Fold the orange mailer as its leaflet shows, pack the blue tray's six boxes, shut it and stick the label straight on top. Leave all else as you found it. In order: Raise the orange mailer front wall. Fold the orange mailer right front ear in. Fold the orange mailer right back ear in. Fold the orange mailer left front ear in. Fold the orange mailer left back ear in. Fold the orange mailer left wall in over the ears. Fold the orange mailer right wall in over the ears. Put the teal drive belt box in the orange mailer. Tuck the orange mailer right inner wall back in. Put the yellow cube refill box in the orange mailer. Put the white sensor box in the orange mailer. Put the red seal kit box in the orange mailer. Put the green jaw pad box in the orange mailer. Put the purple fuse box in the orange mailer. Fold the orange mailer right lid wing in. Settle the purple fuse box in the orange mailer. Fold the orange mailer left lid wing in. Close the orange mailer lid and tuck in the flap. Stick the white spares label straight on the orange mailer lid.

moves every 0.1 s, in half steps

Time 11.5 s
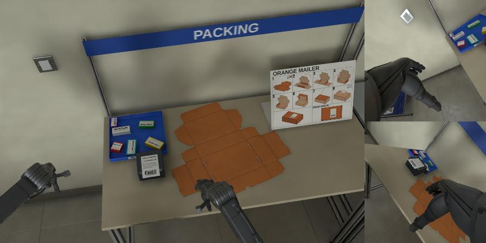C549 R507780399500600500457500590081t513490603i518589604m503590605r489590602l476588586e551770321 L374752405500600500543500410081t513510603i518411604m503410605r489410602l476412586e347708317

R499498498 L498498497
R499496498 L498496497
R498488497e500488500 L498488497e501490502
R500474496e500476500 L501476497e501476502
R500460496e500460500 L501460497e501462502
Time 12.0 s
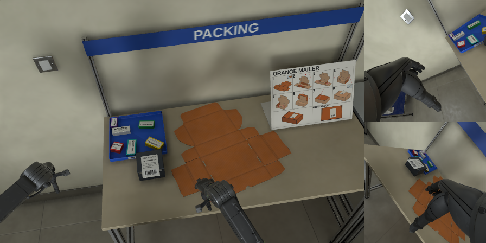C549 R507778399500600500457500590081t513490603i518589604m503590605r489590602l476588586e551769321 L374751405500600500543500410081t513510603i518411604m503410605r489410602l476412586e347706317

R500448496e501452502 L500450496e501454502
R499438498e500448507 L498438497e503450501
R499438498e500448507 L498438497e503448501
R499442498e500448504 L499442498e503448501
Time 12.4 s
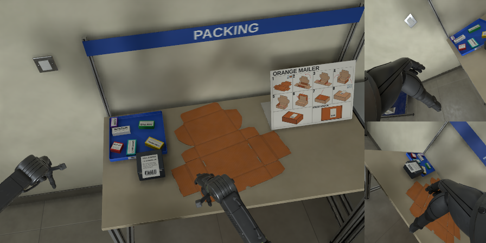C549 R507768399500600500457500590081t513490603i518589604m503590605r489590602l476588586e551760322 L374741405500600500543500410081t513510603i518411604m503410605r489410602l476412586e348697317

R498448497e500448500 L499448498e501450502
R498448497e500448500 L498448497e501450502
R498446497e500448500 L498448497e501450502
R499446498e500448500 L500446496e501450502
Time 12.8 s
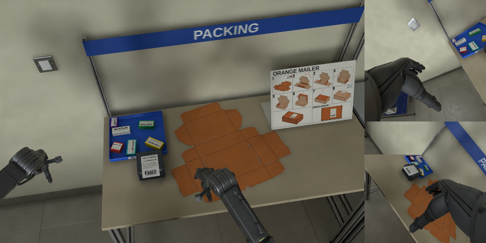C549 R507759399500600500457500590081t513490603i518589604m503590605r489590602l476588586e551751322 L374731405500600500543500410081t513510603i518411604m503410605r489410602l476412586e348688317

R501446497e500448500 L500446496e501450502
R501450497e500450500 L500450496e501450502
R500448496e500450500 L498450497e501450502
R498450497e500450500 L498450497e501450502
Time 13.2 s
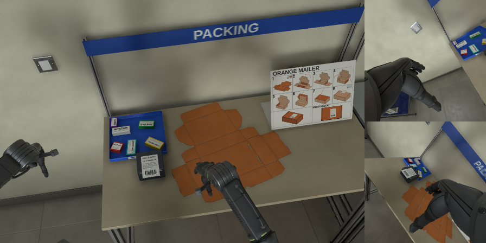C549 R507750399500600500457500590081t513490603i518589604m503590605r489590602l476588586e551742322 L375722405500600500543500410081t513510603i518411604m503410605r489410602l476412586e348679317

R498446497e501448502 L498446497e501450502
R498448497e500450500 L498450497e501450502
R498446497e501450502 L498448497e501450502
R498448497e500450500 L498450497e501450502
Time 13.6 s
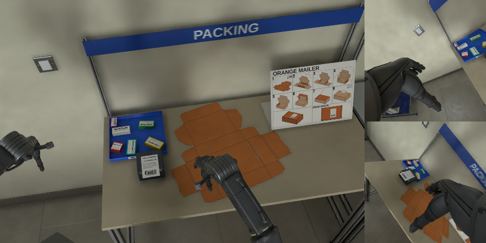C549 R507741399500600500457500590081t513490603i518589604m503590605r489590602l476588586e551733322 L374713405500600500543500410081t513510603i518411604m503410605r489410602l476412586e348670317

R499448498e500450500 L500448496e501450502
R499454498e501450497 L501454497e499450503
R501464497e501454495 L501464497e499456503
R500476496e501468495 L498478497e499470503
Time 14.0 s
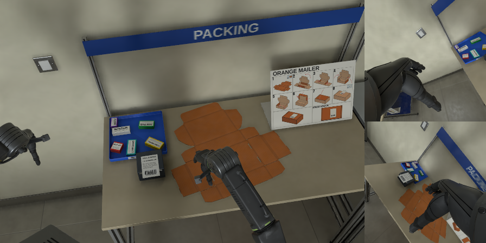C549 R507733399500600500457500590081t513490603i518589604m503590605r489590602l476588586e551724322 L375705405500600500543500410081t513510603i518411604m503410605r489410602l476412586e347661317

hold
L498494497
hold
hold
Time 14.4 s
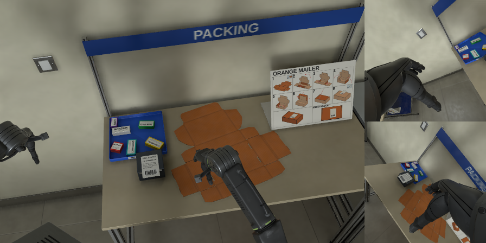C549 R507732399500600500457500590081t513490603i518589604m503590605r489590602l476588586e551722321 L374704405500600500543500410081t513510603i518411604m503410605r489410602l476412586e347659317

hold
hold
B500498500
B501494500
B502489500
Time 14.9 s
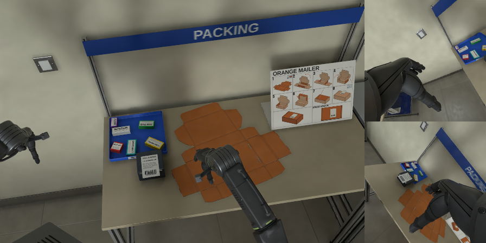C549 R508732400500600500457500590081t513490603i518589604m503590605r489590602l476588586e552722322 L375704406500600500543500410081t513510603i518411604m503410605r489410602l476412586e348659317

B502484499
B502479499
B503474499
B504469499
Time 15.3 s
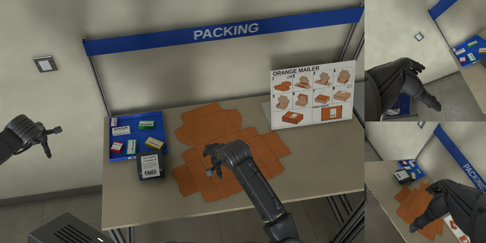C549 R517732405500600500458500591081t513490603i518589604m503590605r489590602l476588586e559722326 L384704411500600500542500409081t513510603i518411604m503410605r489410602l476412586e356659322

B505465499
B505462499
B505458499
B506454499
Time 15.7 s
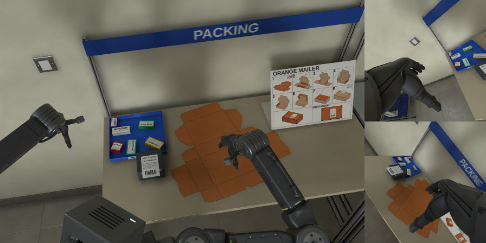C549 R531732414500600500458500591081t513490603i518589604m503590605r489590602l476588586e573722334 L399704421500600500542500409081t513510603i518411604m503410605r489410602l476412586e369659331

B506450499
B507447498
B507445498
B507443498
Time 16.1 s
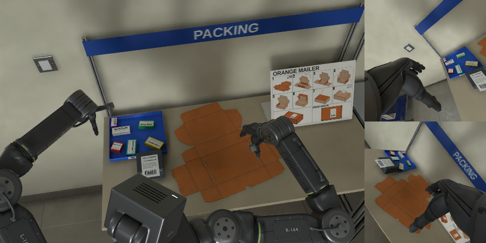C549 R551732425500600500458500591081t513490603i518589604m503590605r489590602l476588586e592722345 L419704433500600500542500409081t513510603i518411604m503410605r489410602l476412586e388659343

B507440498
B508438498
B508437499
B508437499
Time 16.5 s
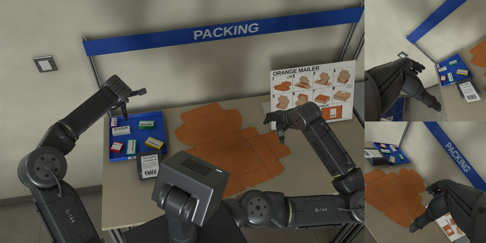C549 R574732439500600500459500591081t513490603i518589604m503590605r489590602l476588586e614722358 L442704447500600500541500409081t513510603i518411604m503410605r489410602l476412586e411659357

B508436498
B508436498
B508436498
B508436498
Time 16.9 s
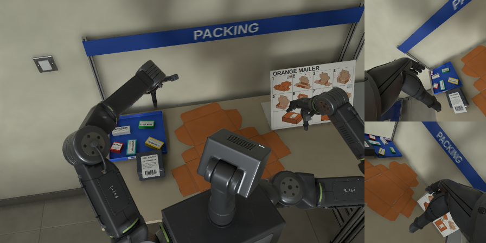C549 R598732453500600500459500591081t513490603i518589604m503590605r489590602l476588586e638722372 L466704462500600500541500409081t513510603i518411604m503410605r489410602l476412586e434659372

B508437498
B508439498
B508441498
B507443498
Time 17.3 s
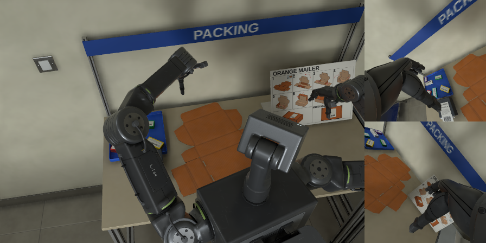C549 R621732466500600500460500592081t513490603i518589604m503590605r489590602l476588586e660722385 L489704476500600500540500408081t513510603i518411604m503410605r489410602l476412586e457659386

B507445499
B507448499
B506451499
B505455498
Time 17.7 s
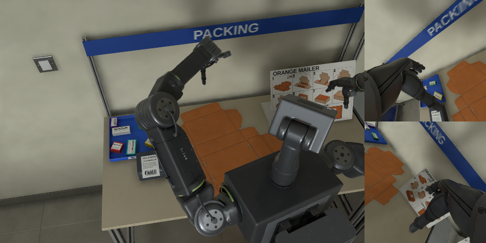C549 R640732477500600500460500592081t513490603i518589604m503590605r489590602l476588586e680722396 L508704487500600500540500408081t513510603i518411604m503410605r489410602l476412586e476659398

B505458498
B505462499
B505466499
B504471499
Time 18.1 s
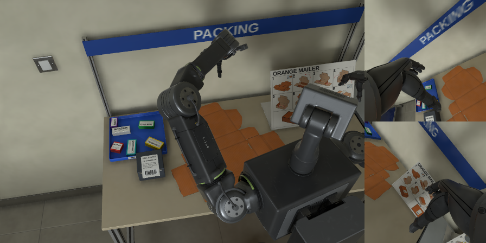C549 R655732484500600500461500592081t513490603i518589604m503590605r489590602l476588586e694722404 L522704495500600500540500408081t513510603i518411604m503410605r489410602l476412586e490659407

B503476499
B502480500
B502485500
B501490500
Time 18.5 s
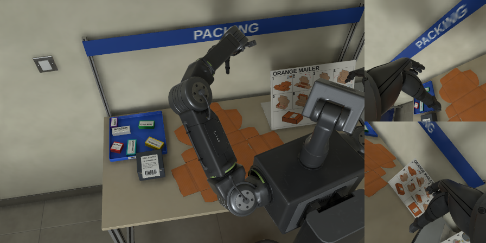C549 R661732488500600500461500592081t513490603i518589604m503590605r489590602l476588586e702722408 L529704499500600500539500408081t513510603i518411604m503410605r489410602l476412586e498659411

B501495500
hold
hold
hold
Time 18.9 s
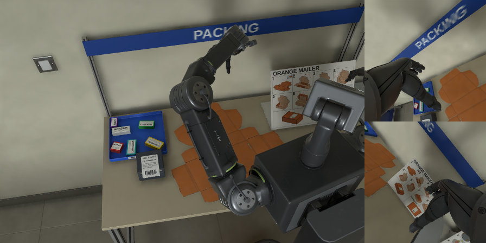C549 R661732489500600500461500592081t513490603i518589604m503590605r489590602l476588586e703722409 L529704500500600500540500408081t513510603i518411604m503410605r489410602l476412586e499659412

hold
hold
hold
Ri499500500m500493500r500498500
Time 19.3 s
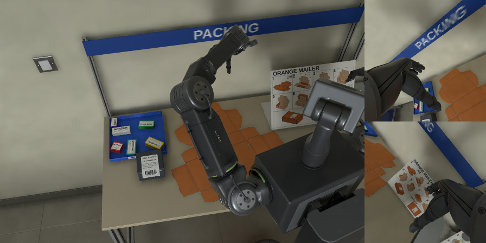C549 R662732489500600500461500592081t513490603i518589604m503589605r489590602l476588586e703722409 L530704500500600500539500408081t513510603i518411604m503410605r489410602l476412586e499659412

Ri497500500m500474495r500479500l501492504
Ri496500500m501456478r501454487l503466504
Ri496500500m502458461r502451465l506448486
Rm501476465r502469455l505458464
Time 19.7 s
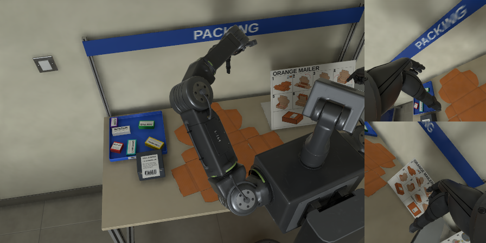C549 R662732489500600500461500592062t513490603i513589604m504540575r491538578l481541582e703722409 L529704500500600500539500408081t513510603i518411604m503410605r489410602l476412586e499659412

Rr501491470l502481464
Rr500499487l500498478
Rm500499498r500500496l500500494
Rr500500498l501500498
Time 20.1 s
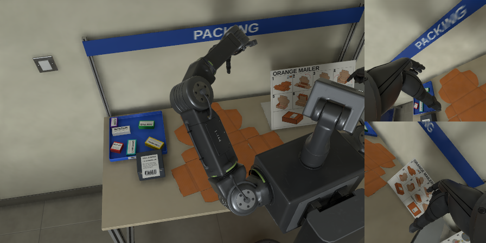C549 R662732489500600500461500592061t513489603i513589604m505536563r491534556l482533552e703722409 L530704500500600500539500408081t513510603i518411604m503410605r489410602l476412586e499659412

Rm500500499r500500499l501500498 L504504495499500494500
L519518496496498481500
Rl500500499 L538536494492496463500e489520513
L560550492489494442500e482528517
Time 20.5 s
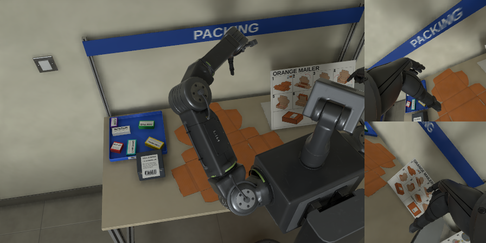C549 R662732489500600500461500592061t513489603i513589604m505537562r491534555l482533550e703722409 L534708499514599497540491409081t513510603i518411604m503410605r489410602l476412586e498661413

L583558488484488421500e475538521
L601556487476480400500e468552525
L613544487466468383500e463566528
L612526493457454367500e459578529
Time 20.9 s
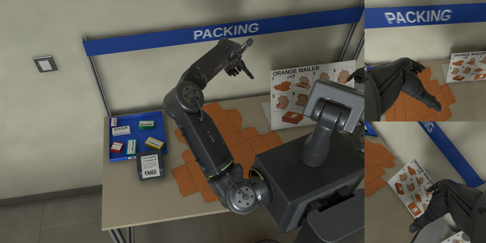C549 R662732489500600500461500592061t513489603i513589604m505537562r491534555l482533550e703722409 L555717497569572489535454419081t513510603i518411604m503410605r489410602l476412586e493669417

L600506504446440356500e453590527
L572490520432426348500e450600522
L532486544418414344500e452606517
L484498565402404344500e453616511
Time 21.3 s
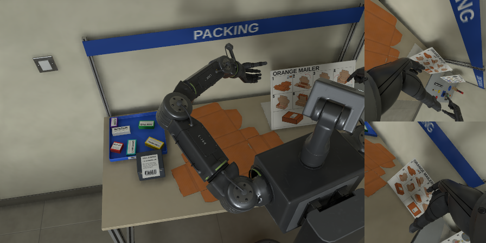C549 R662732489500600500461500592061t513489603i513589604m505537562r491534555l482533550e703722409 L568713503598489518497409459081t513510603i518411604m503410605r489410602l476412586e485685421

L438530580387396346500e455622503
L400580579372392352500e457628493
Re501498502 L378636564362392358500e463624484
L372686535355394367500
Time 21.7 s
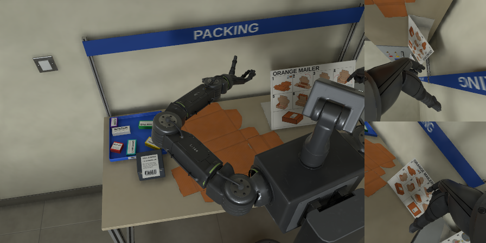C549 R662732489500600500461500592061t513489603i513589604m505537562r491534555l482533550e703722409 L549727519534469589428431504081t513510603i518411604m503410605r489410602l476412586e478706421

L380726493352398381500
L398744448351402392500e477604465
L422742406354410405500e478590458
L451722373361420417500e482580457
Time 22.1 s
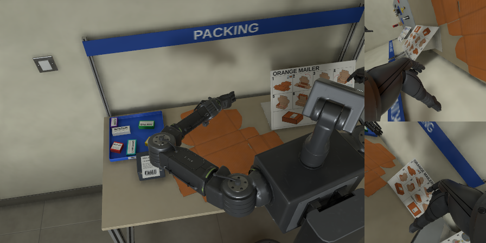C549 R662732489500600500461500592061t513489603i513589604m505537562r491534555l482533550e703722409 L530772511483552584401490487081t513510603i518411604m503410605r489410602l476412586e473724414

L477688354371432430500e486566460
L498650350383442443500e489556462
L511610359400454452500e492544467
L515578380418466462500e496536473
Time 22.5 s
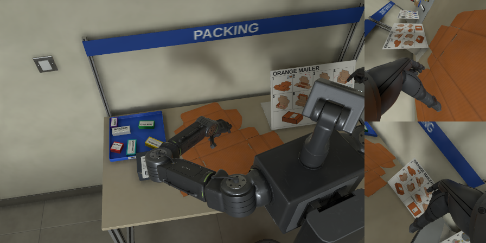C549 R662732489500600500461500592061t513489603i513589604m505537562r491534555l482533550e703722409 L530800483491597525411503455081t513510603i518411604m503410605r489410602l476412586e471735407

L515550408438476474500e497526479
L512530437459484482500
L506514466479492492500
hold
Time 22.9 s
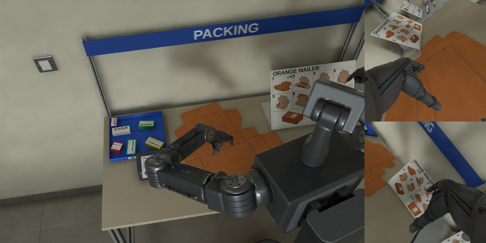C549 R662732489500600500461500592061t513489603i513589604m505537562r491534555l482533550e703722409 L532805472500600500416500446081t513510603i518411604m503410605r489410602l476412586e470739404

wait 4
L498498497
hold
L498496497
hold
